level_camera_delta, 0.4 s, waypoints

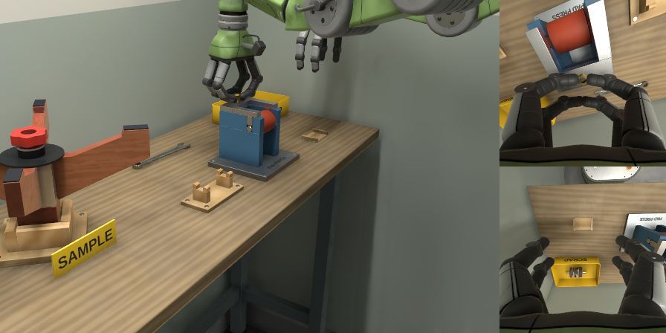R 166 260 1236, 0 100 0, -51 0 -86, 99, tips 19 -58 146, 18 58 147, -18 57 147, -18 -57 147. L -28 322 1102, 0 100 0, -77 0 -64, 8, tips 19 11 131, 18 -13 130, -18 -6 130, -18 6 129. Base. Camera 447, 1 39 92, 100 -3 0

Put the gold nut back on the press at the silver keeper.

R500501500500501500501t500499500i500500500m500500500r500500500 L516500504500607500492t499494497i499509495m500506497r500494497 B500500500
